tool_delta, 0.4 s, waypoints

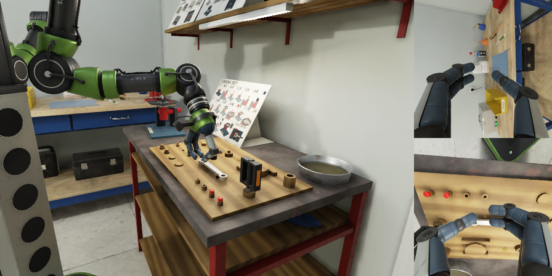R -15 285 695, 0 100 1, -59 -1 81, 18, tips 0 -18 129, 12 17 131, -12 17 131. L -724 -19 1403, -4 30 95, 1 95 -30, 30, tips 0 24 145, 12 -23 146, -12 -23 146. Base. Camera 1223, 0 30 95, 100 -1 0

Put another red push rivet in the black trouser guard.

R521415541501500439500t500500500i500500500m500500500 L500500500500500500501t500500500i500500500m500500500 B500500500
